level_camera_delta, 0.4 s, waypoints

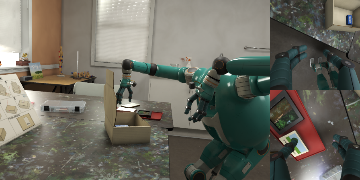R -49 293 1457, -1 100 0, -58 -1 -81, 98, tips 0 -58 145, 12 57 147, -12 57 147. L 247 230 929, -39 91 15, -21 -25 95, 43, tips 0 31 146, 12 -30 146, -12 -29 146. Base. Camera 1144, 1 15 99, 100 -6 0

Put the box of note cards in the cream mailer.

R513513615501452499501t500499500i500500500m500500500 L500500500500500500500t500500499i500500500m500500500 B500500500
